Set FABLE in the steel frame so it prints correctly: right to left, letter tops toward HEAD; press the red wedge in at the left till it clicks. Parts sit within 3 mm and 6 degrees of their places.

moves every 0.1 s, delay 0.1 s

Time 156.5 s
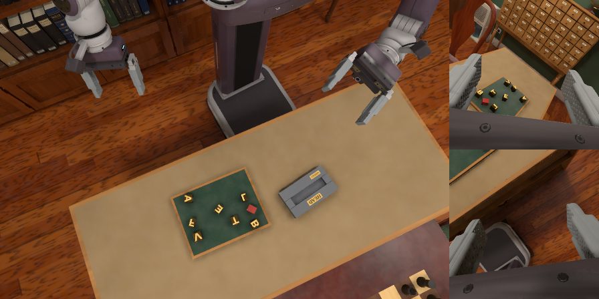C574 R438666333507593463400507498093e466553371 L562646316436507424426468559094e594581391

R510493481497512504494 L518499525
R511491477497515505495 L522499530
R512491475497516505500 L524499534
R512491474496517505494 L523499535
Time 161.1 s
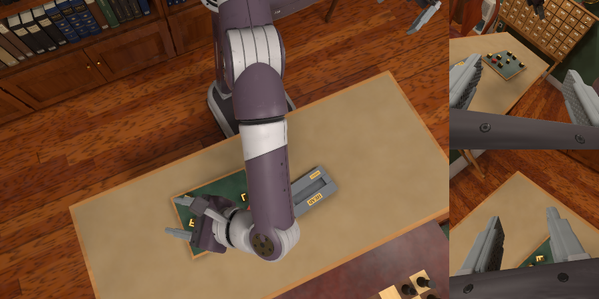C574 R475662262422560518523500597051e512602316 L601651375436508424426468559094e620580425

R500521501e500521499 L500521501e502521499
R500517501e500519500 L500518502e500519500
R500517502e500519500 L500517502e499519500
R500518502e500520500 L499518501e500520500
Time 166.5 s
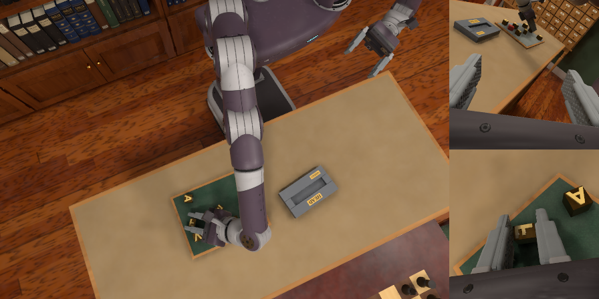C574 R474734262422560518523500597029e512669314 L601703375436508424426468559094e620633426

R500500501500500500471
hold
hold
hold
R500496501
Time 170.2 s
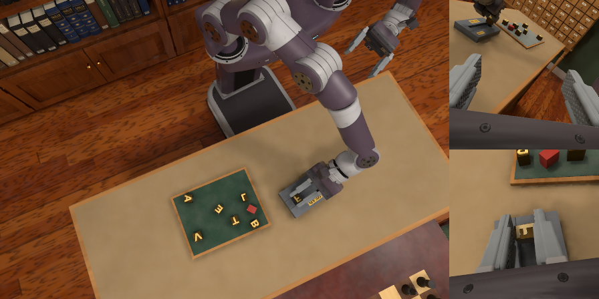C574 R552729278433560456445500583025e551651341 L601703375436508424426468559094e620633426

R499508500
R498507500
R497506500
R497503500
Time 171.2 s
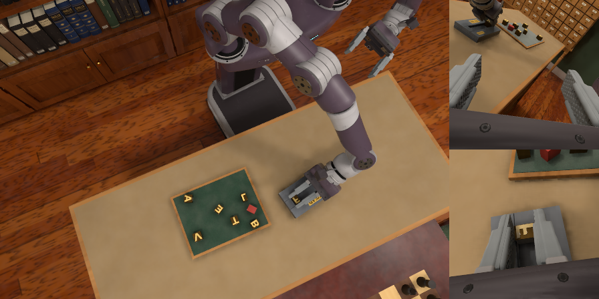C574 R551733277433560456445500583025e552655341 L601703375436507424426468559094e620633426

hold
hold
R499498501
R499493500
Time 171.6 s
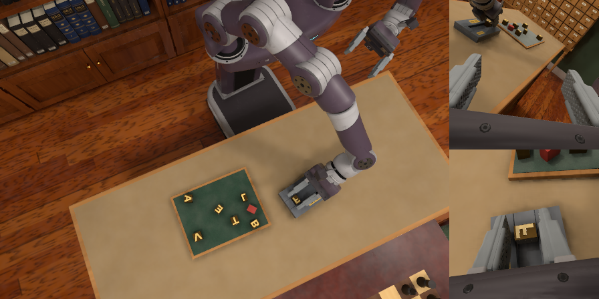C574 R551733277433560456445500583035e552654341 L601703375436508424426468559094e620633426

R498488500
R493483501500498500500
R486481501500495499504
R476481500501492498500
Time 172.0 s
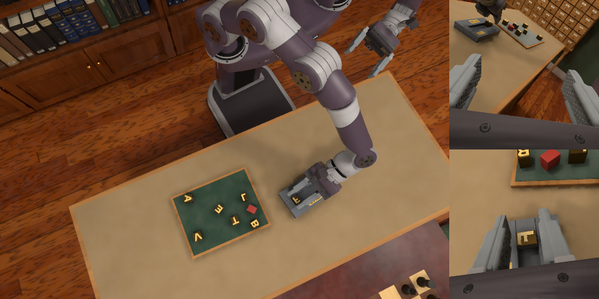C574 R550728277434560454443500582035e551651342 L601703375436507424426468559094e620633426

R466484500503488497505
R459488501505486496500
R456492502506485495503
R456494503507484494500
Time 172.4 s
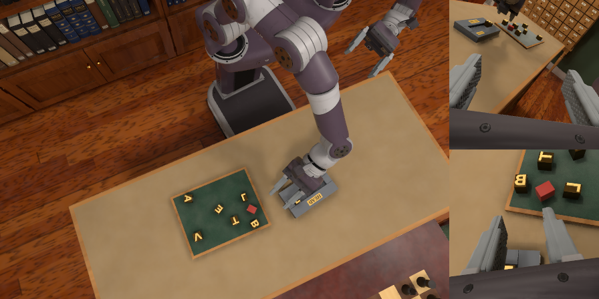C574 R536722277447566447429500571046e539636345 L601703375436507424426468559094e620633426

R458495503509485493503
R459496504510486493500
R459497504510486494500
R459498504510485495500
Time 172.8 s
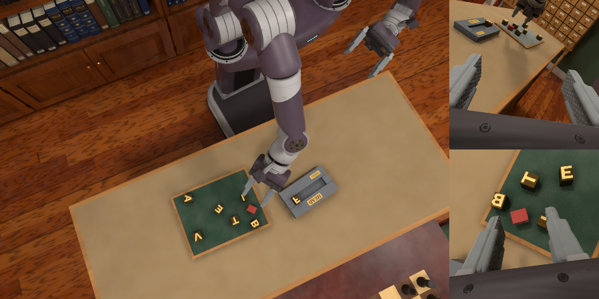C574 R520721277464576446417500555049e521624349 L601703375436507424426468559094e620633426

R459498504510485495500
R457499504509485496500
R455501504508485497505
R455502503505484499500
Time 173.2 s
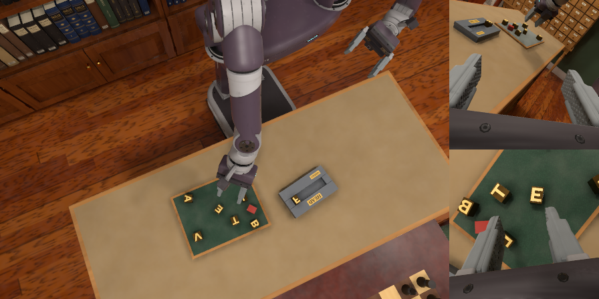C574 R501721279484586452406500533053e507616350 L601703375436507424426468559094e620633426

R457502502501485500497
R463502500496488501500
R469501500490490502500
R476502500486492503500
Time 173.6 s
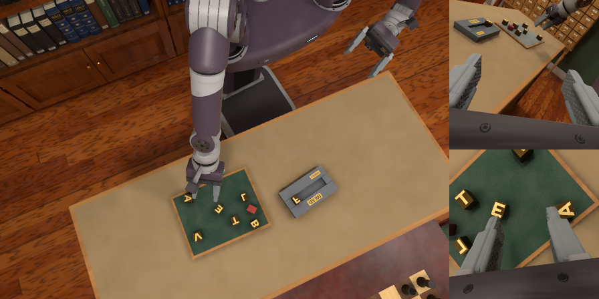C574 R484722279494586450401501513051e496616349 L601703375436508424426468559094e620633426

R480502500483493502500
R482502498482494501500
R482502497482495502500
R484501497485496502500e490511500
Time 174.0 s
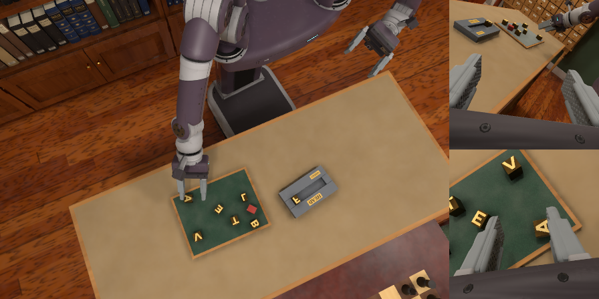C574 R476724278500572431400502502051e492630363 L601703375436508424426468559094e620633426

R488501498489497502500e491509498
R494500499493498501500
hold
R500499501
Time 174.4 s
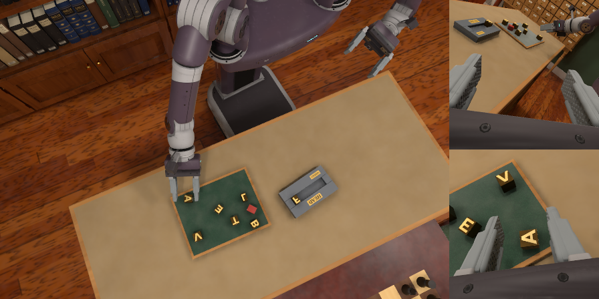C574 R472724277502562422400500498051e489634362 L601703375436508424426468559094e620633426

hold
R500501500500500500491
R500506499500501500500e498503494
R500512498500502499487e497505490
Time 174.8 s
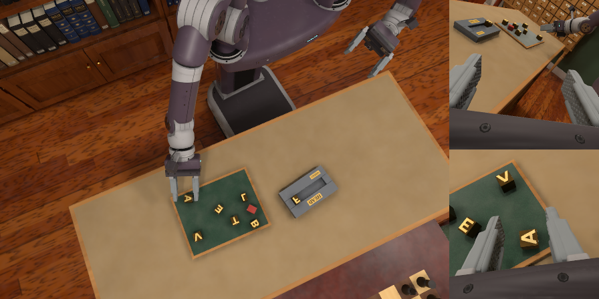C574 R472725277502562421400500498042e489634362 L601703375436508424426468559094e620633426

R500517498e495508488
R499519499500501500500e495510487
R499516500e496509489
R500511500e497506492
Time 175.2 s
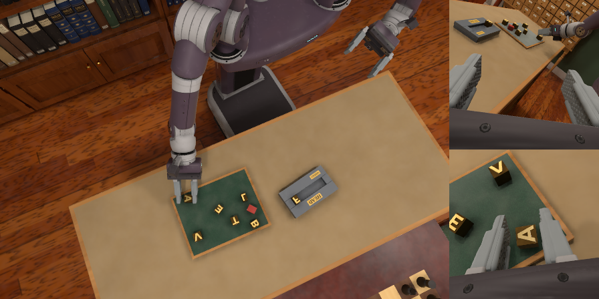C574 R472731276501562422400500499036e487637357 L601703375436508424426468559094e620633426

R500505501
R500501501
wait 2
R500499501500500500464
hold
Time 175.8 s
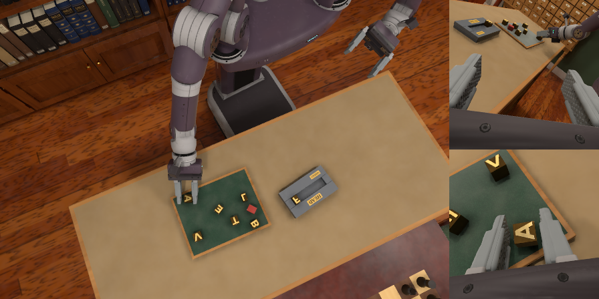C574 R472734276500562422400500500036e486639355 L601703375436508424426468559094e620633426

hold
hold
hold
hold
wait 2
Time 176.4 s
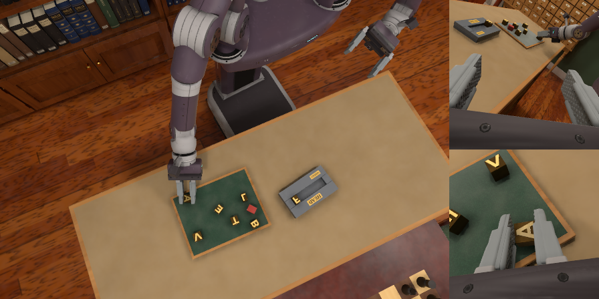C574 R472734276500562422400500500025e486639355 L601703375436508424426468559094e620633426

R500496500
R500490500e500490499 Le499500500
R501483500501501500500
R503479501502501500500
R507480502505502500500
